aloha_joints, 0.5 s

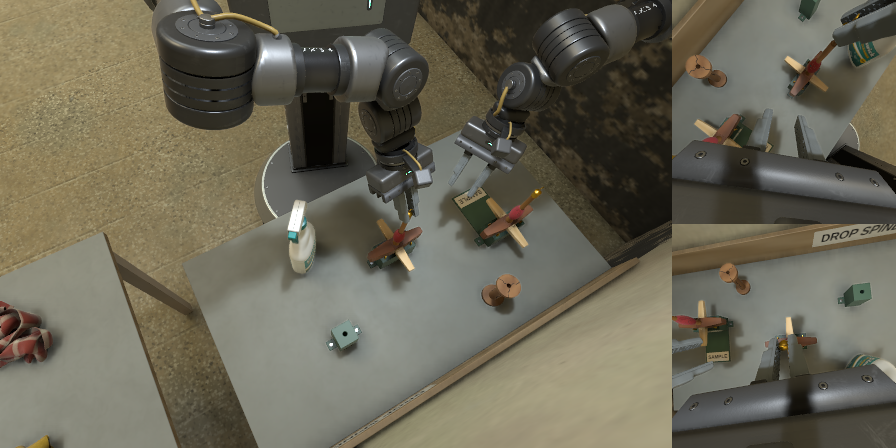R joints 105 -8 -103 103 -69 -17 -6, 491 99 951, 42 22 -88, 45 -89 -1, 13. L joints 97 54 -99 139 -63 -16 -54, 439 227 933, 32 -33 -89, -71 -70 0, 32. Torso joints 700. Base. Camera 775 -99 1604, -39 8 -92, 16 99 2
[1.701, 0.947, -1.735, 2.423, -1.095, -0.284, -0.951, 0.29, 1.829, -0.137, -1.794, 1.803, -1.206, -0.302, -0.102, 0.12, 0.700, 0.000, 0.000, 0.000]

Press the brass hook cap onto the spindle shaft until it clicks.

[1.701, 0.947, -1.735, 2.423, -1.095, -0.285, -0.951, 0.29, 1.812, -0.140, -1.806, 1.801, -1.199, -0.321, -0.104, 0.00, 0.700, 0.000, 0.000, 0.000]
